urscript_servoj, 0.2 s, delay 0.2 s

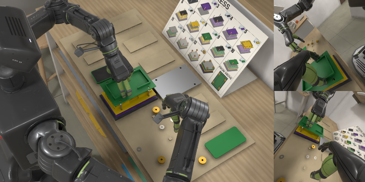R joints 76 63 -67 107 108 -71 -34, 437 -212 127, -1 1 -100, 26 97 1, 80, tips 15 -1 124, 24 94 126, 6 95 125, -10 40 66, -21 39 60. L joints 71 35 -66 122 84 -72 -8, 356 7 111, 7 -1 -100, -1 100 -1, 71, tips 14 -6 126, 23 -92 127, 6 -92 125, -10 -43 56, -22 -41 51. Torso joints 336. Base. Camera 3 -709 1191, 30 50 -81, 85 -52 0
servoj([1.3311, 1.1018, -1.1715, 1.8607, 1.8829, -1.2351, -0.5996]) # right
rq_move(42) # right
set_thumb([0.015, -0.001, 0.124]) # right
set_index([0.024, 0.094, 0.126]) # right
set_middle([0.006, 0.095, 0.125]) # right
set_ring([-0.010, 0.040, 0.066]) # right
set_little([-0.021, 0.039, 0.060]) # right
servoj([1.2391, 0.6086, -1.1451, 2.1272, 1.4702, -1.2492, -0.1480]) # left
rq_move(66) # left
set_thumb([0.014, -0.006, 0.126]) # left
set_index([0.023, -0.092, 0.127]) # left
set_middle([0.006, -0.092, 0.125]) # left
set_ring([-0.010, -0.043, 0.056]) # left
set_little([-0.022, -0.041, 0.051]) # left
set_torso([0.336])
set_base([0.000, 0.000, 0.0000])

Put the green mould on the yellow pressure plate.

servoj([1.3311, 1.1023, -1.1714, 1.8615, 1.8829, -1.2349, -0.5993]) # right
rq_move(41) # right
set_index([0.024, 0.095, 0.126]) # right
servoj([1.2364, 0.6073, -1.1482, 2.1301, 1.4623, -1.2467, -0.1451]) # left
rq_move(105) # left
set_thumb([0.016, -0.044, 0.120]) # left
set_index([0.023, -0.074, 0.127]) # left
set_middle([0.006, -0.072, 0.122]) # left
set_base([0.000, 0.000, -0.0001])
